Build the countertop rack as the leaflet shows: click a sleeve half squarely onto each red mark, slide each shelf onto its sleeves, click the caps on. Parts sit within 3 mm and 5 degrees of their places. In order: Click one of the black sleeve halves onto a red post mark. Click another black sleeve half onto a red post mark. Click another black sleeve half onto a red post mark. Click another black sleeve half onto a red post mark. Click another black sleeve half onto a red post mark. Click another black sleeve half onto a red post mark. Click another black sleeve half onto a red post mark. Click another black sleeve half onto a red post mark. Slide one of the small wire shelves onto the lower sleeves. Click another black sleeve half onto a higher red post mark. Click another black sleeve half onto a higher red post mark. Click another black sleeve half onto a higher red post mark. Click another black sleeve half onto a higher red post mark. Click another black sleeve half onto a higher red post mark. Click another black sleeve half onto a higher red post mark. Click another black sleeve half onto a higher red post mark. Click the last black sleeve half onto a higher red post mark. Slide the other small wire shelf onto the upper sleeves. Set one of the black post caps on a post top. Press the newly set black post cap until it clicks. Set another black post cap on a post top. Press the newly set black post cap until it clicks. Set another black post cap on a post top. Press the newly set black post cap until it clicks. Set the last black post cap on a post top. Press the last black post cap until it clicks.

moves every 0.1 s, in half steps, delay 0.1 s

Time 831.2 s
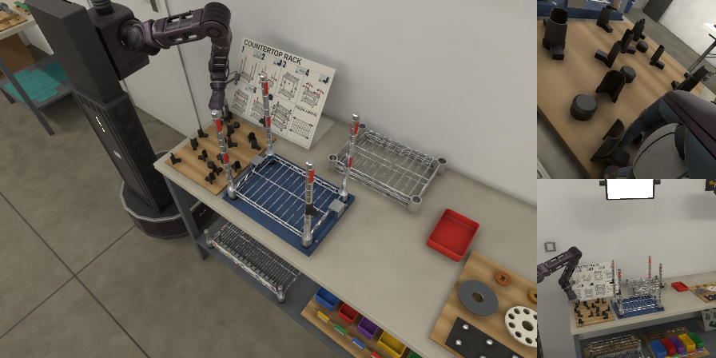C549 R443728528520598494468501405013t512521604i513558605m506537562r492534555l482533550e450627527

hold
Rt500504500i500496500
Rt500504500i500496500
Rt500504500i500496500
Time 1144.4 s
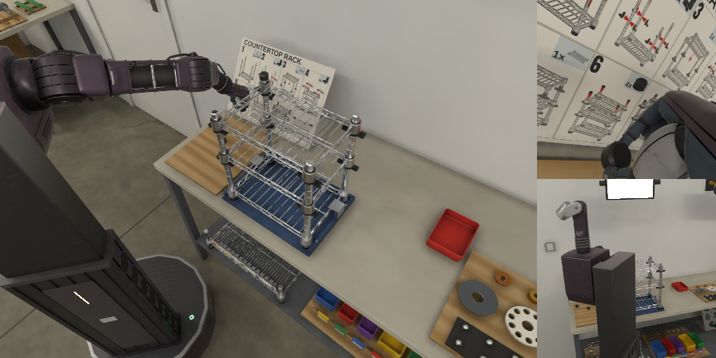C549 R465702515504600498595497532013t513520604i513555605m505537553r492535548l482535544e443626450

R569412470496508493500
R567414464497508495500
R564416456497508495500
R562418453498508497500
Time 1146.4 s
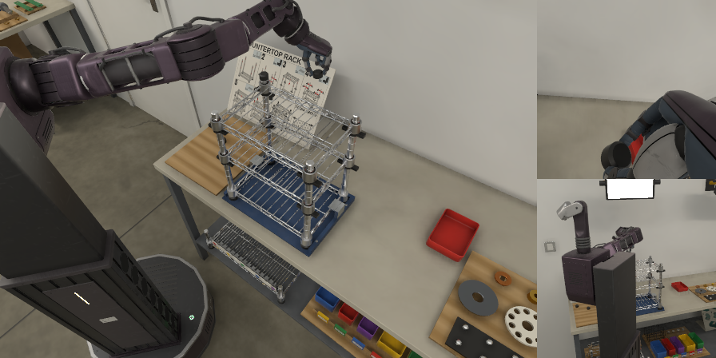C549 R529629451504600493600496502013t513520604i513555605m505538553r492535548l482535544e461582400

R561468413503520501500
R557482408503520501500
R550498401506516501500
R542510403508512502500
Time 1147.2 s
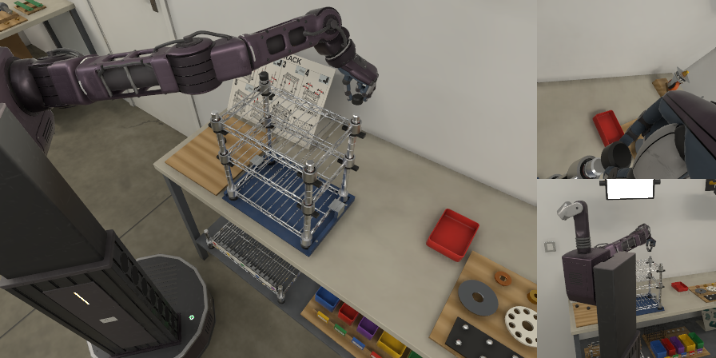C549 R547628419500600500599500484013t513520604i513555605m505538553r492535548l482535544e461586394

hold
hold
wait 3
R495498503
R493498504
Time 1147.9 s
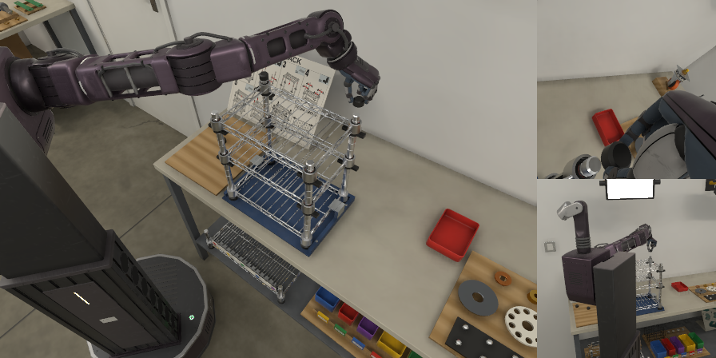C549 R547628419500600501599501484013t513520604i513555605m505538553r492535548l482535544e461586394

hold
hold
hold
R498518504
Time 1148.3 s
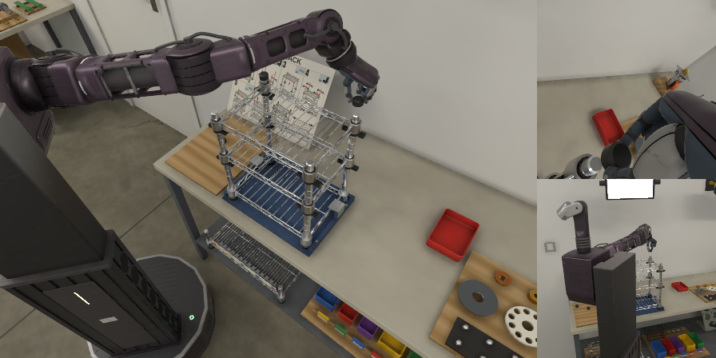C549 R546628419500600501599501484013t513520604i513555605m505538553r492535548l482535544e461586394

R500536504
R499540506
R498530504
R495522503
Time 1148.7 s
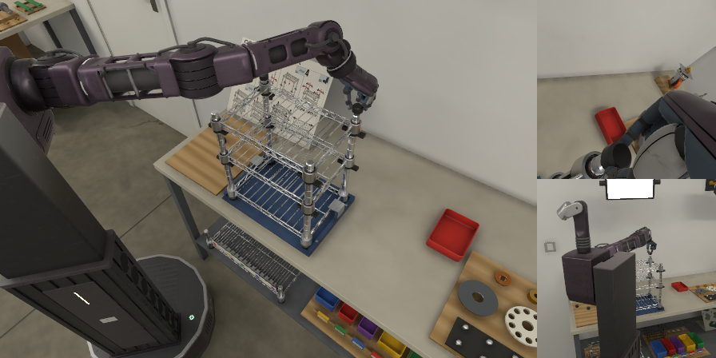C549 R547635420499600501599501484013t513520604i513555605m505538553r492535548l482535543e461589395

R494516502
R496516500
R496514500t499509498
R497510502
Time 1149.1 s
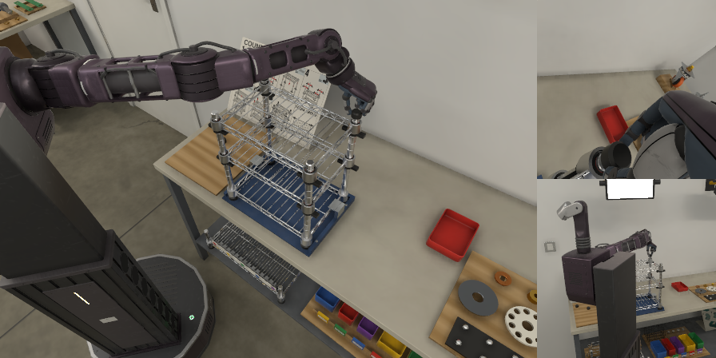C549 R547638419500600501599501484013t513520604i513555605m505538553r492535548l482535543e462590394

hold
hold
Rt500506499i501494499
Rt500502500i500498500
Rt500499500i500501500
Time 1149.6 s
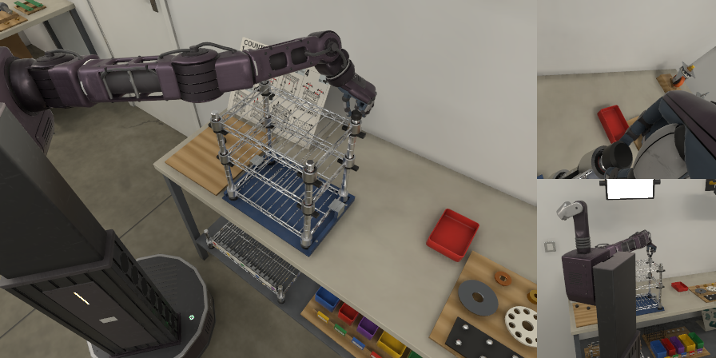C549 R547639420500600501599500484013t512520604i513555605m505538553r492535548l482535543e462591394

Rt500497500i500503500
Rt500495500i500505500
Rt501494500i500508500m500499504r500499503l500500502
Rt501497500i500506500m500499506l501498504
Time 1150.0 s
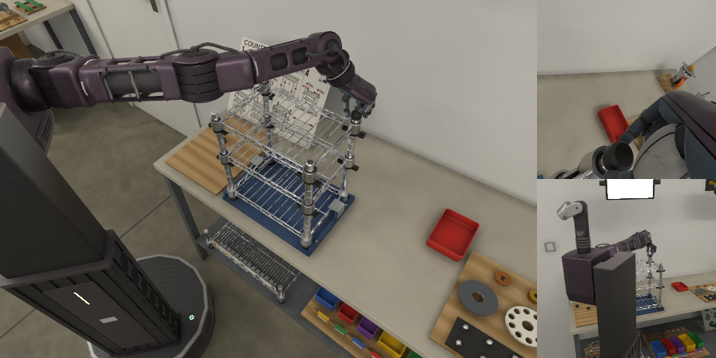C549 R547639420500600501599501484021t512515604i512561605m505537554r492535549l482535544e462591394

Ri500503500m500499506l500499503
Rm500500505r500500502
Rl500500501
Rm500500502r500500502l500500501
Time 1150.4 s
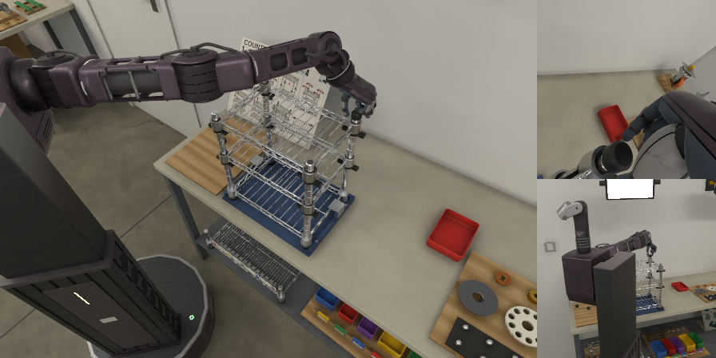C549 R547639419500600501599501484023t512514604i512564605m505536560r492534552l482534547e462591394

Rl500500501
Rm500500501r500500502l500500501
Rl500500501
R494492502r500500502
R492484503l501499502
R488476503
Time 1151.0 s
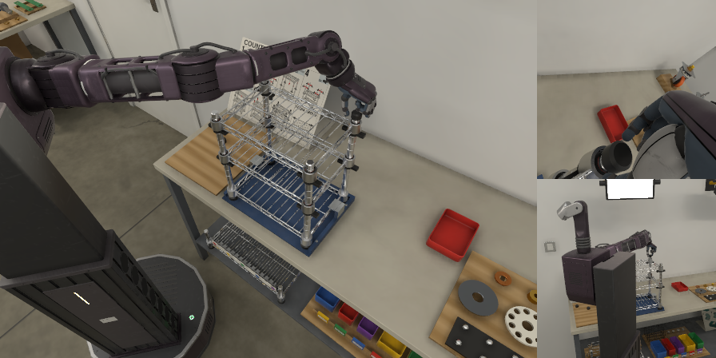C549 R547639419500600500599501484023t512514604i512564605m505536562r492534555l481533549e462591394

R483472504
R474478505
R466488506
R468500506
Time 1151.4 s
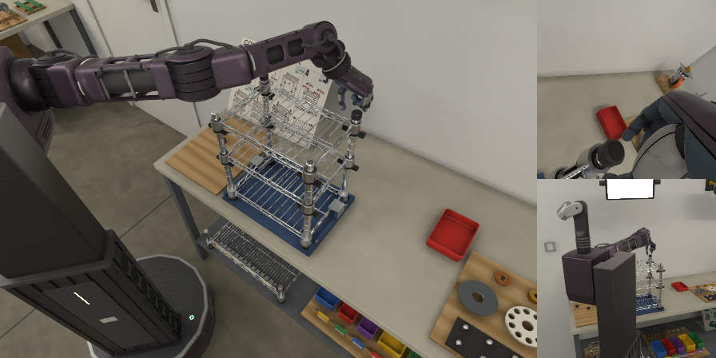C549 R544634420500600500599500484023t512514604i512564605m505536562r492534555l482533550e461588391

R479508504
R489518505
R493524504
R495530503
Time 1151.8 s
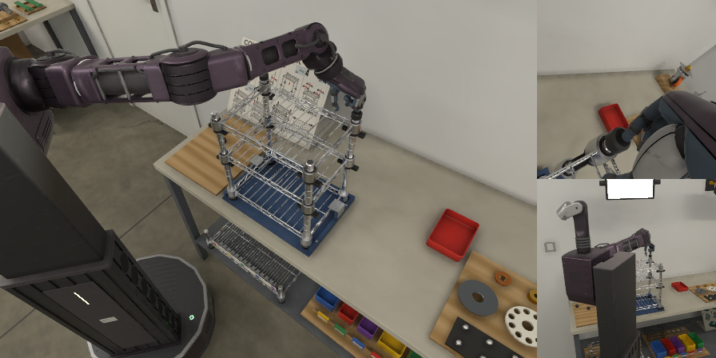C549 R540635420501600501599500484023t512514604i512565605m505536562r492534555l482532550e459586387

R498540501
R501542502
Ri500496501
hold
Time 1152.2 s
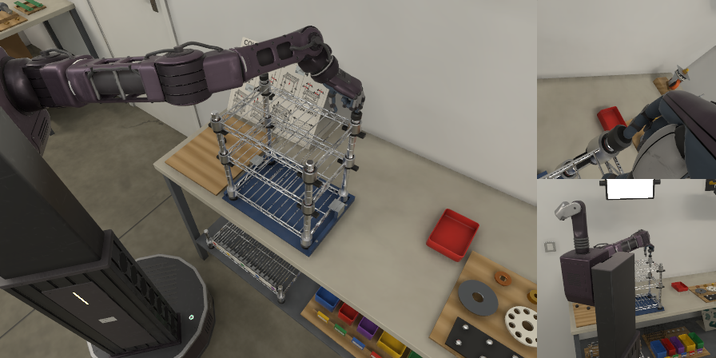C549 R539636421504600501599496484025t512514604i512568604m505536562r492534555l482532550e459587387

Ri501494501
Ri501494502
Ri501493502
R502544503
R502548503i500493501
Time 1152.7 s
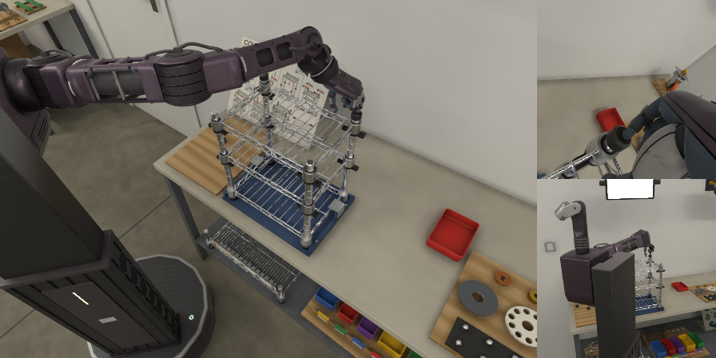C549 R540636420505600501599495484024t512514604i513566605m505536562r492534555l482532550e459587386

R502550503i500493501
Ri500492501
R514510503499500503500t500498501i500493501
R514510503i501492500
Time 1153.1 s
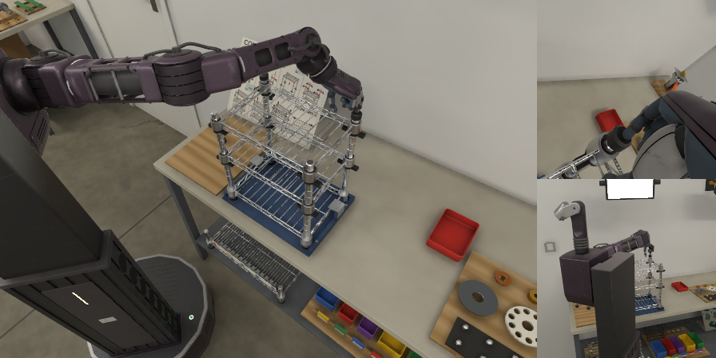C549 R539636421506600501599494484025t512514604i512567606m505536562r492534555l482532550e459587386

Rt500499500
Ri501502500
R492510505500500504500i500505501
Ri500505501
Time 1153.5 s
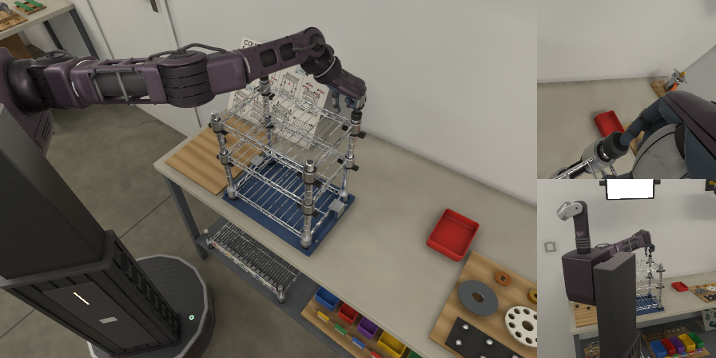C549 R542636420507600501598494484022t512513604i513559605m506536562r492534555l482532550e459587386

Ri500504501
R495500508498500508500i500505500
R490488511497498514500
R487476520499498513500i500505500
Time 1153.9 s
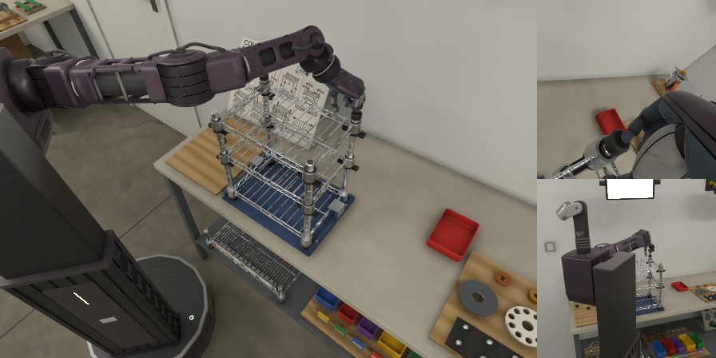C549 R541636421504600501599496484024t512513604i513564606m506536562r492534555l482532550e459587386

R480468527500498507500i500502500
R469478551501496502500i500500499
R461494575501492497500i500499500
R458512597501490494500
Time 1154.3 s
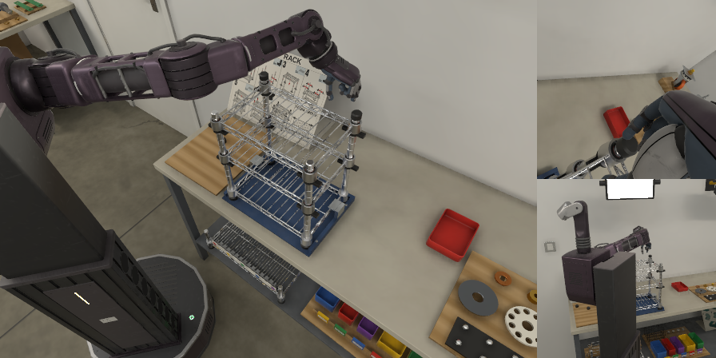C549 R537631428500600501599501486025t512513604i513566605m505536562r492534555l482532550e459584388

R457522606500492496500
R458530608498494497500
R461536609496494498500
R464542607494494499500
